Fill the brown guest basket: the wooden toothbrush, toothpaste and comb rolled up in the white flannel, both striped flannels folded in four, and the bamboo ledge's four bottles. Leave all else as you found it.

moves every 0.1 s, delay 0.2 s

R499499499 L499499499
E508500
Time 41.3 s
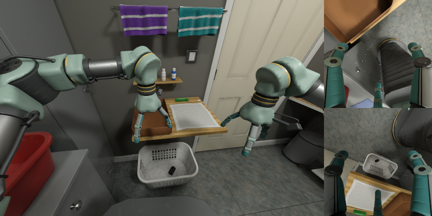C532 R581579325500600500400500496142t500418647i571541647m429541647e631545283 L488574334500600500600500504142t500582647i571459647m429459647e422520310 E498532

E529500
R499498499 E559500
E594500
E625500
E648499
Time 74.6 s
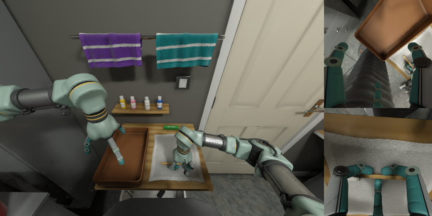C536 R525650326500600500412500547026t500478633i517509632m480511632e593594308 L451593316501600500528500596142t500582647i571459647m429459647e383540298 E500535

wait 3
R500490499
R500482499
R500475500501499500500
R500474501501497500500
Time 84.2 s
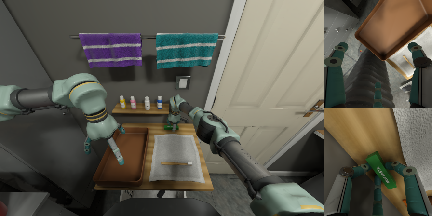C536 R522646397498599516412506453033t500477647i524514647m480511648e547576322 L451593316501600500528500596142t500582647i571459647m429459647e384540297 E500535

Rm506497499
Rt500500499m507497499
Ri499499499m507497499
hold
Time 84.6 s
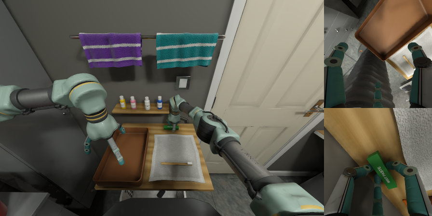C536 R522646397498599516412506452027t500482647i525515647m485508648e547576322 L451593316501600500528500596142t500582647i571459647m429459647e384540297 E500535

Rm508497499
Ri499500500m508497498
Rt500499500m509497498
Rt500501500i497499500m507498497
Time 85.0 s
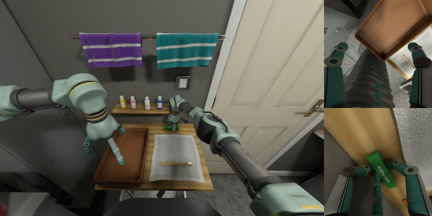C536 R522646397498599516412506453026t500481646i527515647m487506648e547576322 L451593316501600500528500596142t500582647i571459647m429459647e384540297 E500535

Rt500505498i491496497m511496494
Rt500510496i486493495m516494490
Rt500509496i484492494m517494490
hold
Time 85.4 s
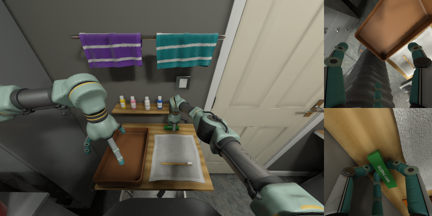C536 R522646397498599516412506453023t500482646i527514647m490503648e547576322 L451593316501600500528500596142t500582647i571459647m429459647e384540297 E500535

Rm514498493
Rm513499494
Rm513500494
Rt500503499m514500494
R501499497
Rm514501494
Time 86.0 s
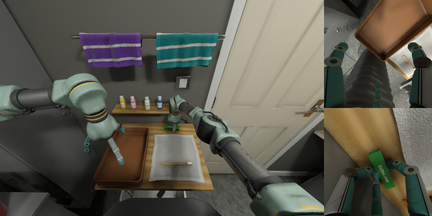C536 R522646397498599516412506453017t500488644i527514646m493499645e547576322 L451593316501600500528500596142t500582647i571459647m429459647e384540297 E500535

hold
hold
Rm514502493
hold
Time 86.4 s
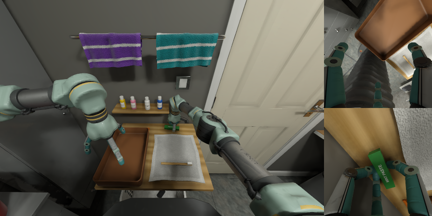C536 R522646397498599516412506453017t500487644i527514646m493499645e547576322 L451593316501600500528500596142t500582647i571459647m429459647e384540297 E500535

hold
R502497496i483492494
R502494496m515503494
R502490496
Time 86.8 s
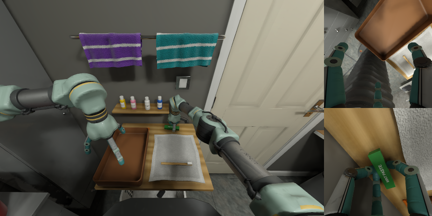C536 R522646397498599516412506453017t500488644i527514646m493499645e546576322 L451593316501600500528500596142t500582647i571459647m429459647e384540297 E500535

R502487495
R501486490
R502486484i483492493
R503488476
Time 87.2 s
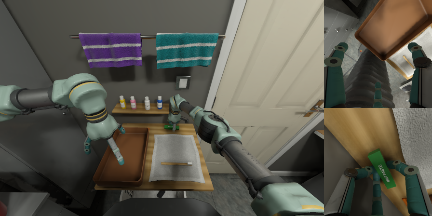C536 R522644397498599516412506452017t500488644i528514647m493500645e549575322 L451593316501600500528500596142t500582647i571459647m429459647e384540297 E500535

R504489470
R504490464499499500500t500502499
R503489461497498500500m515503494
R502489458496497499500i482492493
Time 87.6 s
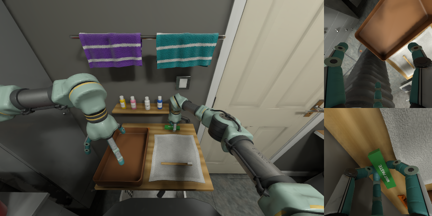C536 R522641392498599516412506453017t500488644i528514647m493500645e561574323 L451593316501600500528500596142t500582647i571459647m429459647e384540297 E500535

R502489455494497499500
R502490454494497498500t501501499
R502490456494497498500e521498495
R502491461
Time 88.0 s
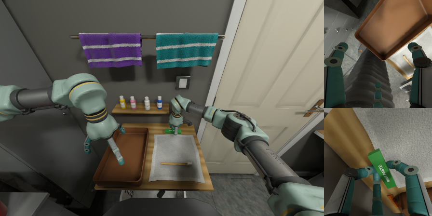C536 R522638380499599513413506450017t500488644i528514647m493500646e572573321 L451593316501600500528500596142t500582647i571459647m429459647e383540297 E500535

R502493468496498499500t501501500m514503494
R501495479t501501500
Rt501501500
Rt501501499
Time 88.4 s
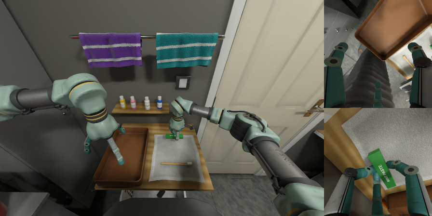C536 R523636368500600509415505448017t500488644i528514647m493500646e579572320 L451593316501600500528500596142t500582647i571459647m429459647e383540297 E500535

Rt501501499
Rt501501499
Rt501501500
R501499497t501501500
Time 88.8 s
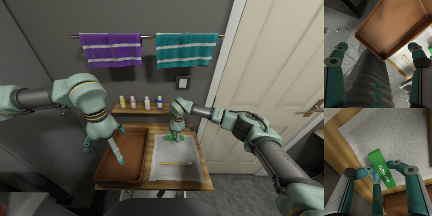C536 R523635365500600507415504447017t500488644i528514647m493500646e579572320 L451593316501600500528500596142t500582647i571459647m429459647e383540297 E500535

R501500487t501501500
R501502475499500501500t501501499
R501504460498499502500t501501499i481493492
R500506449498499503500t501501499
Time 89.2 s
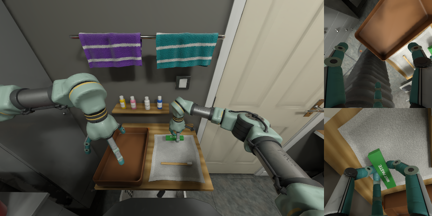C536 R523635365500600507415504447017t500488644i528514647m493500646e580572320 L451593316501600500528500596142t500582647i571459647m429459647e383540297 E500535

R500508448497498504500t501501500
R500510454497498504500t501501500
R501511466t501501500
R500511476t501501500m513503495
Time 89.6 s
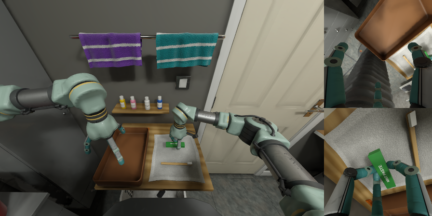C536 R522637352498600505416501446017t500488644i527514646m493500646e586575317 L451593316501600500528500596142t500582647i571459647m429459647e383540297 E500535

R500512483t501501500
R500512487t501501500i482492493
R501513490t501501499m514503494
R501512493t501501499
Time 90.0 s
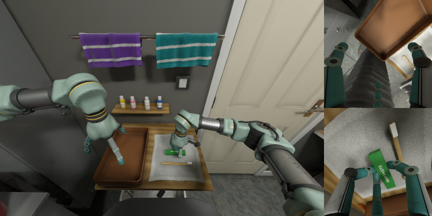C536 R522641343495600503416498445017t500488644i527515646m493500646e590579315 L451593316501600500528500596142t500582647i571459647m429459647e383540297 E500535

R501510495t501501499
R501508497t501501500
Rt501501500
Rt501501500
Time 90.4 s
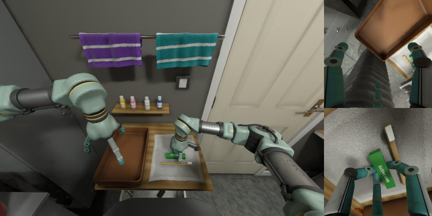C536 R522644341496600503416498445017t500488644i527514646m493500646e590582314 L451593316501600500528500596142t500582647i571459647m429459647e383540297 E500535

Rt500505498i484492494m514496492
hold
hold
Rm514496492
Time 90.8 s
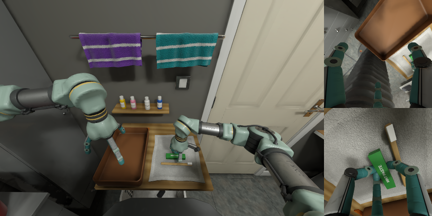C536 R522646341495600503416498445017t500488644i527514646m493499645e590582313 L451593316501600500528500596142t500582647i571459647m429459647e383540297 E500535

Rt500502498i486493495m510498494
Rt500492501i493497498m496506499
Rt500483502i500501500m482514501
Rt500481503i502502501m479516502
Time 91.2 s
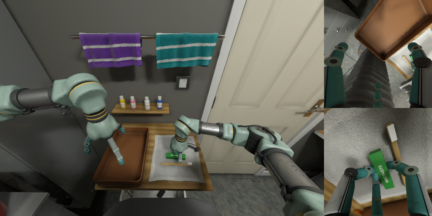C536 R522646341495600503416498445017t500488644i527514646m493498645e590582313 L451593316501600500528500596142t500582647i571459647m429459647e383540297 E500535

R500500499t500484502i504503501m479517502
Rt500492501m490511501
Rt500495500i504503501m497505500
Ri504503501m502501500
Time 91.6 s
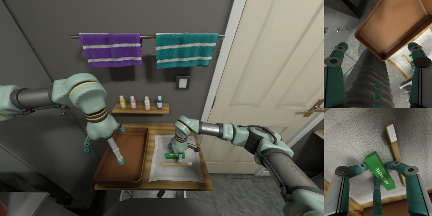C536 R522646340496600503416498445040t500471646i526515646m476510646e590582313 L451593316501600500528500596142t500582647i571459647m429459647e383540297 E500535

Rt500497500
Ri504503501
Rt500503500i496498499m504497499
Rt500509498i488494496m510494496
Rt500514496i482490493m516490493
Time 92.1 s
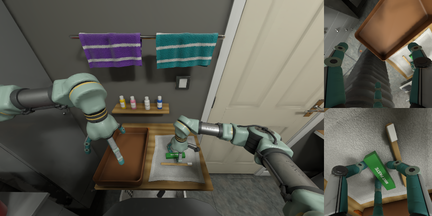C536 R522646341496600503416498445050t500465646i528516646m471517646e590582313 L451593316501600500528500596142t500582647i571459647m429459647e383540297 E500535

Rt500511497i487493496m512493496
Rt500503500i495497499m503499500
Rt500495503i502501502m494507504
Rt500495502i501500501m495506503
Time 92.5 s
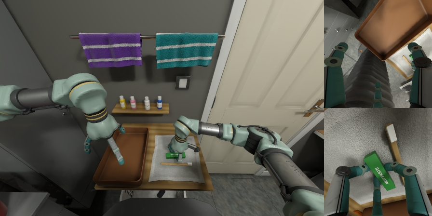C536 R522646340496600503416498445031t500476644i522513645m481508643e590583313 L451593316501600500528500596142t500582647i571459647m429459647e383540297 E500535

R501497499t500497501i500500501
R501490499
R501481499
R500475499501501500500
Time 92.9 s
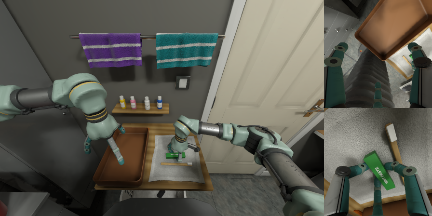C536 R522646341496600503416498445039t500472646i523513646m475513646e590582314 L451593316501600500528500596142t500582647i571459647m429459647e383540297 E500535

R500472500502502499500
R500473504504503498500
R500474510507504497500
R500476517508505497500
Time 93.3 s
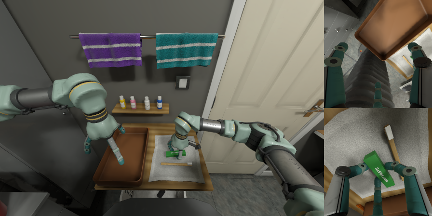C536 R522639341496600504416499446039t500471646i523513647m475513646e591579314 L451593316501600500528500596142t500582647i571459647m429459647e383540297 E500535

R500479520508506497500
R500485517506504498500
hold
hold
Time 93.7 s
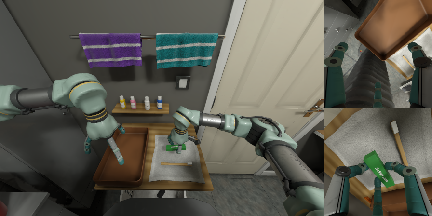C536 R522632346499599512413505451039t500471646i523513647m475514646e589574316 L451593316501600500528500596142t500582647i571459647m429459647e383540297 E500535

hold
R501498499
hold
R501499498
R501505492498500500500
R501512485494500500500
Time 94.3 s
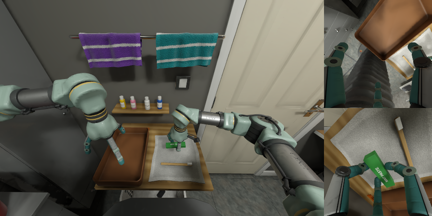C536 R522631348500599514413507452039t500471646i523513647m475514646e588572317 L451593316501600500528500596142t500582647i571459647m429459647e383540297 E500535

R501521478490500500500
R501526475487500500500
R500527478489500500500
R500525484
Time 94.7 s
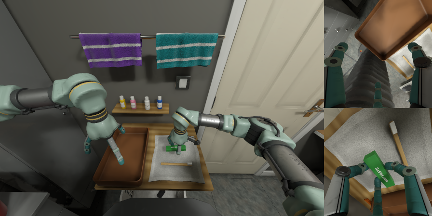C536 R522635344500600508413504452039t500471646i523513647m475514646e589574316 L451593316501600500528500596142t500582647i571459647m429459647e383540297 E500535

R500520490
R501516494
R501511496
hold
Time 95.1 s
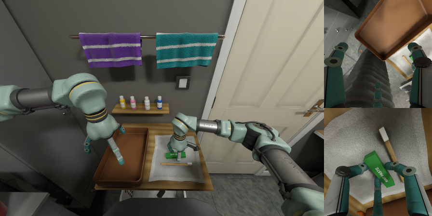C536 R522643339500600500413500451039t500471646i523513647m475514646e588579315 L451593316501600500528500596142t500582647i571459647m429459647e383540297 E500535

R501503498
hold
hold
hold
